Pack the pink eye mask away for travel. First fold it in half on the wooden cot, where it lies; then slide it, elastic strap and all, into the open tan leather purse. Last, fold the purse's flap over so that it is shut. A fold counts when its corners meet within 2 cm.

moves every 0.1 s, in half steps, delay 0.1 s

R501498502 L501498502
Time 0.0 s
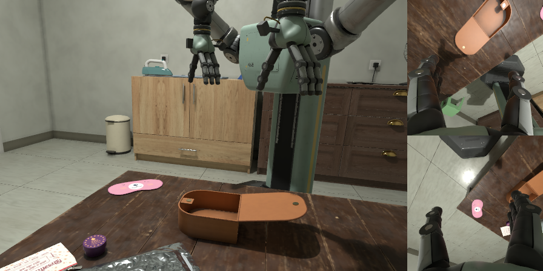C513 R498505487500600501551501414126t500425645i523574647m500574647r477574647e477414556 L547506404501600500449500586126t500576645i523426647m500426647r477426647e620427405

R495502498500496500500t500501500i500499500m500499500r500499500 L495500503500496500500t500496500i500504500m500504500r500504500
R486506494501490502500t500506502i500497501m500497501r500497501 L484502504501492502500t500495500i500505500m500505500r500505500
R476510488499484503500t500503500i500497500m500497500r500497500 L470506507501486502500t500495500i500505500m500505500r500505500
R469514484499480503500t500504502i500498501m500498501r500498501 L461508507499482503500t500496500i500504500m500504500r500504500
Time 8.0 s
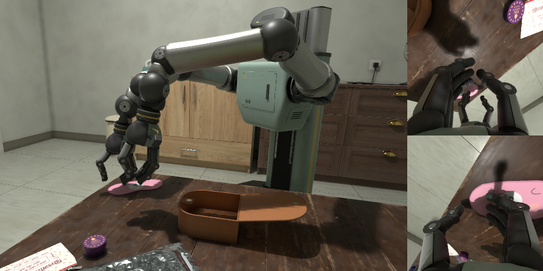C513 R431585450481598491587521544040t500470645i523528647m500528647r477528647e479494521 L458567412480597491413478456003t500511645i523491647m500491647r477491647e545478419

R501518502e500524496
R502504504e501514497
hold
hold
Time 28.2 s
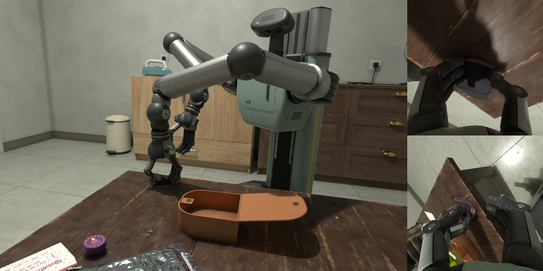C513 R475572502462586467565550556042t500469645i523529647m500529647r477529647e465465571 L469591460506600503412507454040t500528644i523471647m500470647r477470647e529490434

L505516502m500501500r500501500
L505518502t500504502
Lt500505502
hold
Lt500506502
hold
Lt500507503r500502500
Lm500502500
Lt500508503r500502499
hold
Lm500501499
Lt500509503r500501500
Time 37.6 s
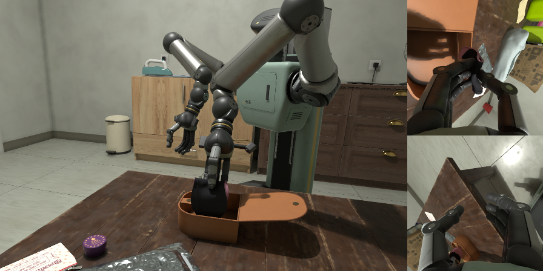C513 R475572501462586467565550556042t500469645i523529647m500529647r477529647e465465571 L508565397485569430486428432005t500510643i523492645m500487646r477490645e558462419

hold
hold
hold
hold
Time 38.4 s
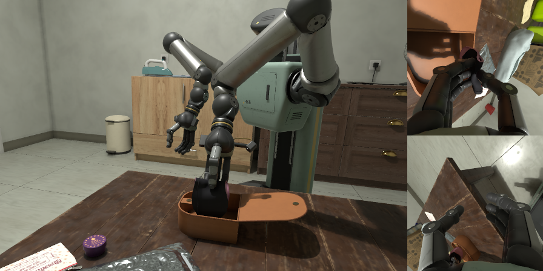C513 R475572501462586467565550556042t500469645i523529647m500529647r477529647e465465571 L509565398486574435485433427005t500510643i523492645m500487646r477490645e561461417

L507498510540500491500
L506498512548500489500
L507498514553500489500
L509500513551500490500m500505499e545538461
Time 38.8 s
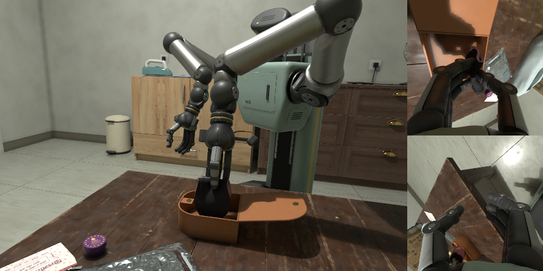C513 R475572501462586467565550556042t500469645i523529647m500529647r477529647e465465571 L511566401494594466481466408005t500510643i523492645m500487646r477490645e577464408

L506508508549500491500e529546465
L503520505549500491500r500501500
L502522504543500492500i500501500
L501522502531500495500t500497499
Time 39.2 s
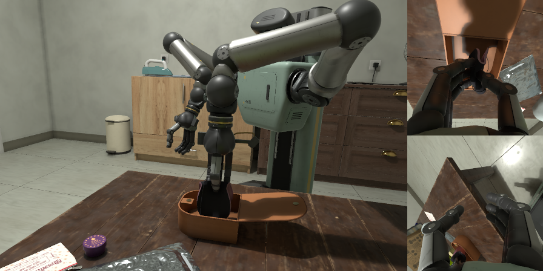C513 R475572501462586467565550556042t500469645i523529647m500529647r477529647e465465571 L512570403501600501480501402005t500509642i523492645m500487647r477490645e581472402

L500530500519500497500
L501538497508500498500r500501500e487538488
L500538496500500500500i500501500e490536489
L499536494492500502500m500506498
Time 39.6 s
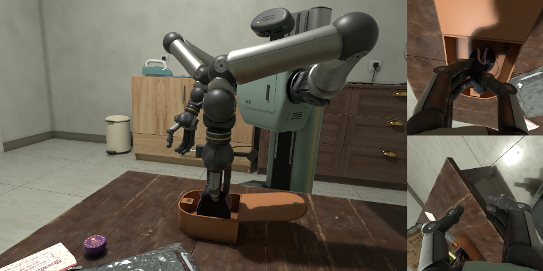C513 R475572501462586467565550556042t500469645i523529647m500529647r477529647e465465571 L512577403502599510480511403005t500509642i523492645m500487647r477491645e580478400

L499534494482500505500
L499532494476500506500r500501500e494516496
L499526494471500506500t500497499i500501500e493522495
L500520496470500507500e490516498
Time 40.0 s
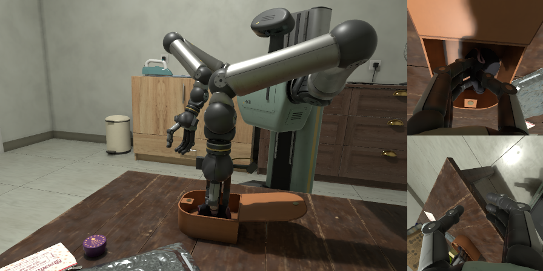C513 R475572501462586467565550556042t500469645i523529647m500529647r477529647e465465571 L511584401499600497480497402005t500509642i523492645m500487647r477491645e579482399

L501514497474500507500
L500508500481500503500t500496499
L500502500
Li500502500m500506498r500501500
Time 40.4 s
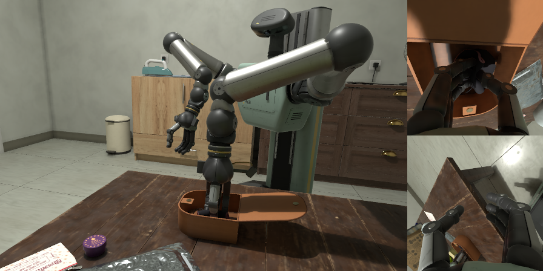C513 R475572501462586467565550556042t500469645i523529647m500529647r477529647e465465571 L511587400496598480480480404005t500509643i523493645m500487647r477491645e577483399

L502500499498500501500
hold
Lm500507498r500501500
L501498502
L502488504506500499500t500495499r500501500
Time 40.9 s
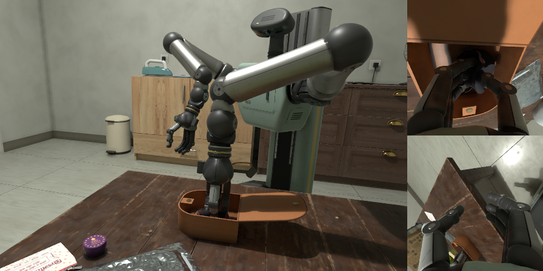C513 R475572501462586467565550556042t500469645i523529647m500529647r477529647e465465571 L511587400496598479480479404004t500509643i523494646m500487647r477492645e577483399

L501478506511500499500
L502466508517500498500t500495498i500502499
L504454512524500494500t500495498m500508497r500502499
L505446518530500493500
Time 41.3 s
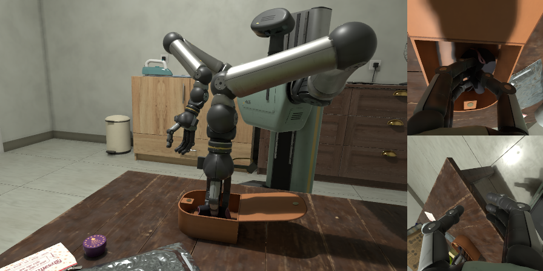C513 R475572501462586467565550556042t500469645i523529647m500529647r477529647e465465571 L511582401498599490480489403004t500509643i523494646m500487648r477492646e581482399

L504444521535500493500
L504450521538500492500
L504456521538500492500
L505466518534500492500
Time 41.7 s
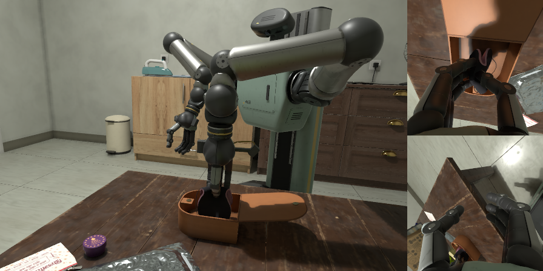C513 R475572501462586467565550556042t500469645i523529647m500529647r477529647e465465571 L512572405502599513480513403004t500508643i523494645m500487648r477493645e582480399

L504472516529500494500e480490508
L502480513521500496500e483482511
L502484508514500497500e485486510
hold
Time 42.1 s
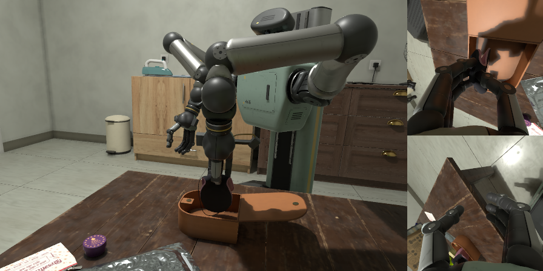C513 R475572501462586467565550556042t500469645i523529647m500529647r477529647e465465571 L513565409507593535482536408004t500508643i523494645m500486648r477493645e579478401

hold
hold
hold
L499498503
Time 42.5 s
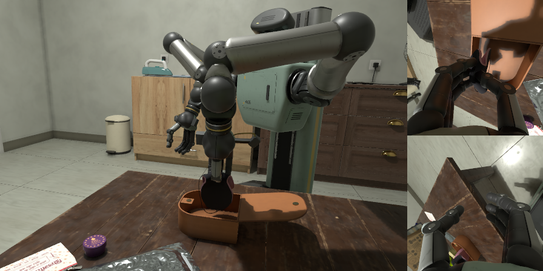C513 R475572501462586467565550556042t500469645i523529647m500529647r477529647e466465571 L513565409507593537482538409004t500508643i523494645m500486648r477493645e578477401

L500498504
hold
hold
hold
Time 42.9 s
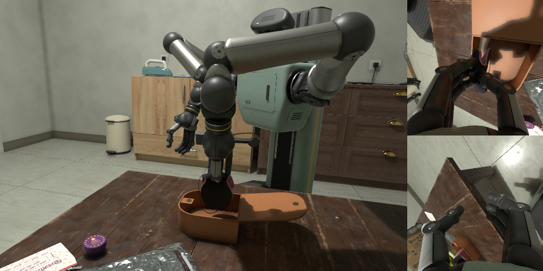C513 R475572501462586467565550556042t500469645i523529647m500529647r477529647e465465571 L513565410507593537482537409004t500508643i523494645m500486648r477493645e578478401

hold
hold
hold
hold
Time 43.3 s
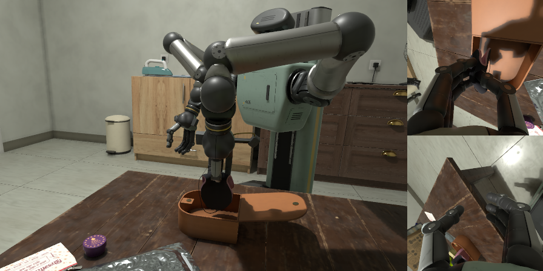C513 R475572501462586467565550556042t500469645i523529647m500529647r477529647e465465571 L513565410507593537482537409004t500508643i523494645m500486648r477493645e578478401

hold
hold
hold
L500512500502500499500
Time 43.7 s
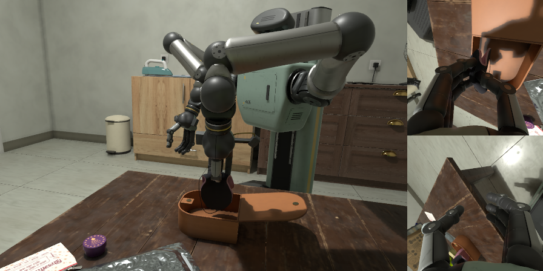C513 R475572501462586467565550556042t500469645i523529647m500529647r477529647e465465571 L513565410507593537482537409004t500508643i523494645m500486648r477493645e578478401

L501526497504500500500
L500532491502502499500
L498530487496502500500
L496526484487500505500
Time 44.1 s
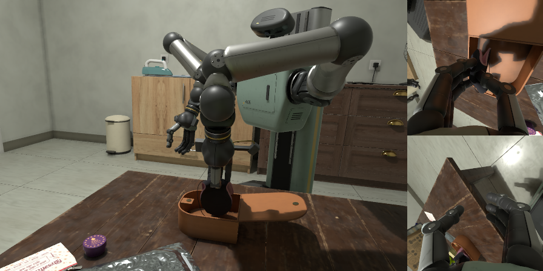C513 R475572501462586467565550556042t500469645i523529647m500529647r477529647e465465571 L513571408508592538481539410004t500508643i523494645m500486648r477493645e576481400

L495524478480498506500
L496520475476500506500
L495520478473500505500
L496520484474500507500
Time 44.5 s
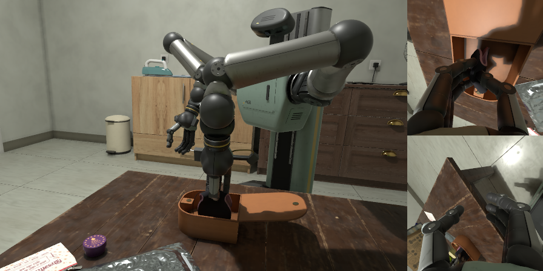C513 R475572501462586467565550556042t500469645i523529647m500529647r477529647e466465571 L512576403505597524480524405004t500508643i523494645m500486648r477493645e578481400

L498522492479500504500
L501524502487500502500
L504526512
L504522516501500502500
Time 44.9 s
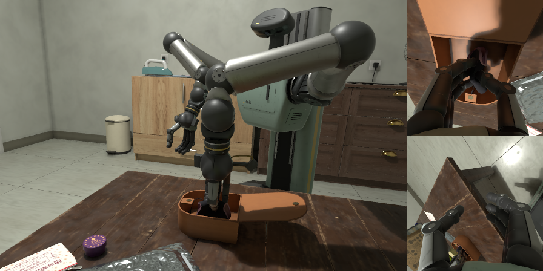C513 R475572501462586467565550556042t500469645i523529647m500529647r477529647e465465571 L511581401503599512480512403004t500508643i523494645m500486648r477493645e578482399

L504518516504500500500
L503508510
hold
hold
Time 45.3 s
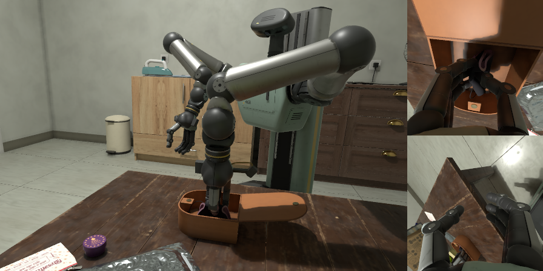C513 R475572501462586467565550556042t500469645i523529647m500529647r477529647e465465571 L512585404503599513480513403004t500508643i523495645m500486648r477493645e578485399

L501498502
hold
hold
hold
